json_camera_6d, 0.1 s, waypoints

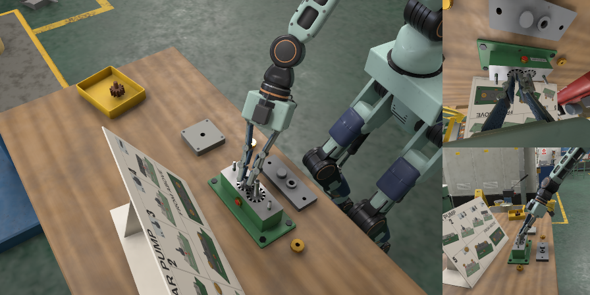R 60 60 951, -28 92 28, 87 37 -33, 11. Camera 840, -1 -67 -75
{"arm": {"position": [0.060, 0.060, 0.951], "rotation": [0.408, -0.149, 0.901, 0.869, 0.365, -0.333], "gripper": 0.011}}

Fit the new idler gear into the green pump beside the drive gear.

{"arm": {"position": [0.060, 0.060, 0.951], "rotation": [0.416, -0.154, 0.896, 0.865, 0.371, -0.338], "gripper": 0.023}}
